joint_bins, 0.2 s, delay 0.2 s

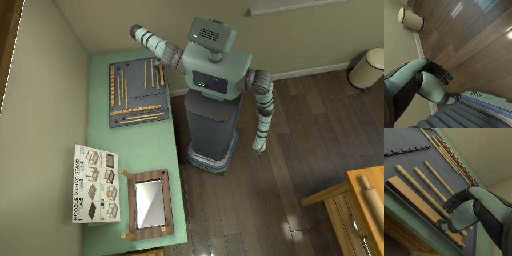R joints -46 80 -79 106 -32 -89 -147, -185 -486 853, 0 0 -100, 50 -86 0, 25, tips 12 20 104, 18 58 105, 3 59 105. L joints -12 16 -10 46 38 -68 148, 38 354 555, 5 -40 -92, 79 -55 28, 30, tips 13 -18 104, 17 -61 105, 3 -60 105. Torso joints 370. Base. Camera 754 250 2300, -36 -21 -91, -38 92 -6

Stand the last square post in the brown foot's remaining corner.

129 128 127 128 127 130 128 81 128 128 128 128 128 128 128 128 128 128 128 128 128 128 128 128 94 128 128 128 128 128 128 128 128 128 128 128 128 128
